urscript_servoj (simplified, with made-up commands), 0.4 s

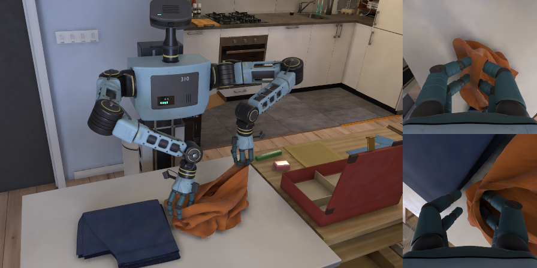R joints 91 19 -116 99 72 -78 -44, 463 -93 837, 22 -26 -94, -60 73 -34, 32, tips 18 -22 131, 19 27 132, -19 24 131, -19 -22 131. L joints 114 62 -126 135 -93 72 70, 342 206 910, 0 0 -100, 100 0 0, 0, tips 19 8 128, 19 -3 127, -19 -5 128, -19 7 129. Torso joints 695. Base. Camera 1398 -405 1677, -82 34 -47, 36 93 4
right: servoj([1.5957, 0.3273, -2.0268, 1.7210, 1.2556, -1.3646, -0.7732])
right: rq_move(181)
right: set_thumb([0.018, -0.022, 0.131])
right: set_index([0.019, 0.027, 0.132])
right: set_middle([-0.019, 0.024, 0.131])
right: set_ring([-0.019, -0.022, 0.131])
left: servoj([1.9836, 1.0794, -2.2000, 2.3539, -1.6200, 1.2512, 1.2268])
left: rq_move(255)
left: set_thumb([0.019, 0.008, 0.128])
left: set_index([0.019, -0.003, 0.127])
left: set_middle([-0.019, -0.005, 0.128])
left: set_ring([-0.019, 0.007, 0.129])
set_torso([0.695])
set_base([0.000, 0.000, 0.0000])

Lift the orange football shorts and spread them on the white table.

right: servoj([1.6066, 0.3354, -2.0232, 1.7310, 1.2603, -1.3722, -0.7800])
right: rq_move(149)
right: set_thumb([0.018, -0.029, 0.131])
right: set_index([0.019, 0.033, 0.131])
right: set_middle([-0.019, 0.038, 0.131])
right: set_ring([-0.019, -0.028, 0.131])
left: servoj([1.9852, 1.0833, -2.2002, 2.3547, -1.6185, 1.2527, 1.2228])
left: set_thumb([0.018, -0.014, 0.115])
left: set_index([0.019, 0.027, 0.103])
left: set_middle([-0.019, 0.027, 0.103])
left: set_ring([-0.019, -0.027, 0.103])
set_base([0.000, 0.000, 0.0001])
